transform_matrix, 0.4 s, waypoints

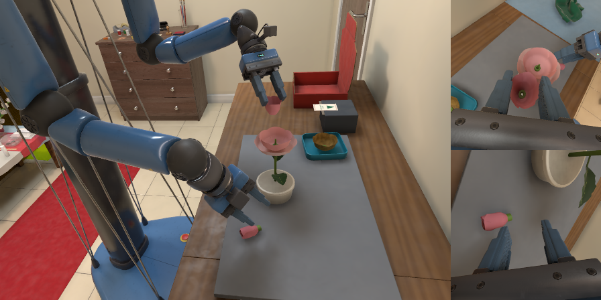R 530 -130 93, 45 35 -82, 46 70 55, 46. L 513 94 265, 50 -57 -65, -75 -66 0, 39. Base. Camera 688 -579 599, -35 74 -57, 92 37 -9
right matrix: -0.770 0.455 0.447 0.530 0.620 0.701 0.354 -0.130 -0.152 0.549 -0.822 0.093; gripper: 0.046
left matrix: 0.428 -0.752 0.501 0.513 -0.491 -0.659 -0.570 0.094 0.759 -0.002 -0.651 0.265; gripper: 0.039
base: 0.000 0.000 0.000

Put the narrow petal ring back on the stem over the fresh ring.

right matrix: -0.917 0.099 0.387 0.522 0.240 0.911 0.336 -0.138 -0.319 0.401 -0.859 0.092
left matrix: 0.428 -0.752 0.502 0.513 -0.491 -0.660 -0.569 0.094 0.759 -0.003 -0.651 0.265; gripper: 0.036
